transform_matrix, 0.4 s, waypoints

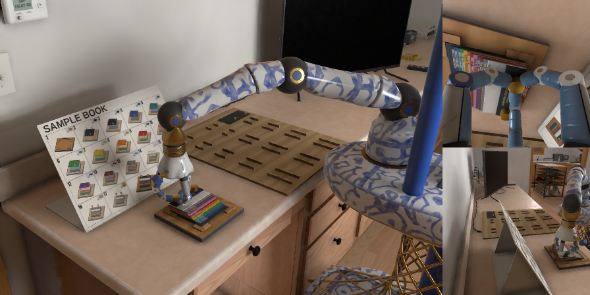R 442 511 806, 0 -1 -100, 97 -25 0, 15, tips 0 -15 131, 14 7 132, -15 6 132. Base. Camera -312 1235 1492, 57 -69 -45, -77 -64 1
matrix: 0.255 0.967 -0.003 0.442 0.967 -0.255 -0.008 0.511 -0.008 -0.001 -1.000 0.806; gripper: 0.015; thumb: 0.000 -0.015 0.131; index: 0.014 0.007 0.132; middle: -0.015 0.006 0.132
base: 0.000 0.000 0.000

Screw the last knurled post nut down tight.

matrix: 0.913 0.408 0.003 0.442 0.408 -0.913 -0.011 0.510 -0.001 0.011 -1.000 0.806; gripper: 0.000; thumb: 0.000 -0.008 0.127; index: 0.002 0.003 0.125; middle: -0.003 0.001 0.124
